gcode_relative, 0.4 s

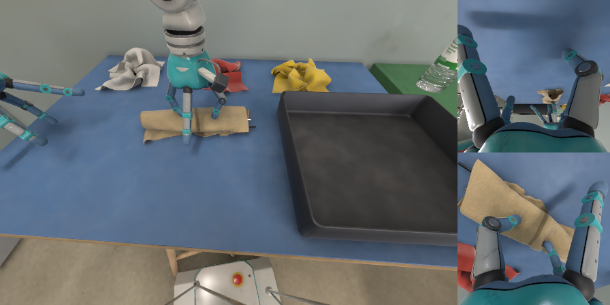R 460 9 33, -2 0 -100, 26 97 0, 56, tips 0 -35 123, 92 0 112, 0 34 123, -97 0 108. L 442 299 45, -10 -45 -89, 83 45 -33, 109, tips 0 62 123, 96 0 108, 0 -61 123, -94 0 111. Base. Head -9 52. Camera 151 -11 278, 61 -9 -79, -15 -99 0

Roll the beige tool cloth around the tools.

T1 G91 G1 X5.1 Y-1.8 Z0.0 A-0.1 B-0.4 C0.4 S56.0
T2 G91 G1 X0.0 Y0.0 Z0.0 A0.0 B0.0 C0.0 S109.9
